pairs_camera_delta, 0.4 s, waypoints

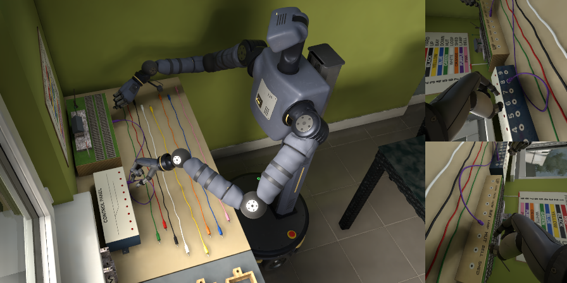R -433 -168 1853, -79 39 47, -8 70 -71, 8, tips 15 30 124, 15 64 126, 6 43 74, -10 40 65, -22 40 57. L -296 155 1585, -59 79 15, 68 59 -43, 7, tips 14 -31 124, 15 -63 125, 6 -44 72, -10 -40 64, -21 -39 58. Base. Camera 1413, 5 -65 -76

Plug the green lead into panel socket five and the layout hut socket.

R: position x=-6 y=-33 z=+29 rotation rx=-2.2 ry=+16.7 rz=+16.4 grip=+1 thumb thumb_x=-1 thumb_y=+0 thumb_z=+0 index index_x=+0 index_y=+0 index_z=+0 middle middle_x=+0 middle_y=+0 middle_z=+0 ring ring_x=+0 ring_y=+0 ring_z=+0 little little_x=+0 little_y=+0 little_z=+2 | L: position x=+23 y=+31 z=-30 rotation rx=+2.6 ry=-17.5 rz=-17.3 thumb thumb_x=+0 thumb_y=+0 thumb_z=+0 index index_x=+0 index_y=+0 index_z=+0 middle middle_x=+0 middle_y=+0 middle_z=+2 ring ring_x=+0 ring_y=+0 ring_z=+2 little little_x=+0 little_y=+0 little_z=+1 | base forward=+0 left=+0 turn_left=+0.0
